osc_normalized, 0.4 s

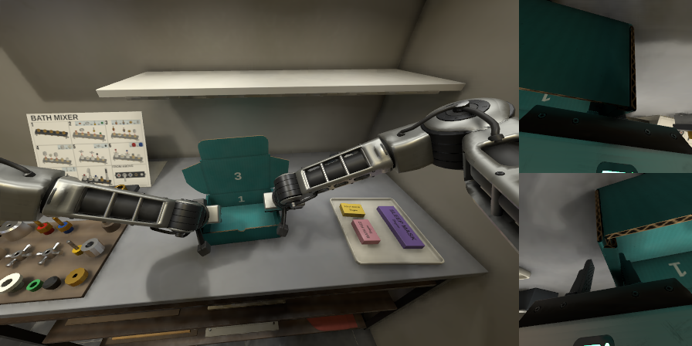R 501 -134 837, 47 -7 -88, 5 100 -5, 44. L 508 104 829, 62 -4 -79, 4 100 -2, 9. Base. Head -8 38. Camera 125 -12 1293, 78 -11 -62, -14 -99 0

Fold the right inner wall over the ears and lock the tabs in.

[-0.004, 0.082, -0.070, -0.028, -0.227, -0.007, 0.28, 0.000, 0.000, 0.000, 0.000, 0.000, 0.000, 1.00, 0.000, 0.000, 0.000, 0.000, 0.000]
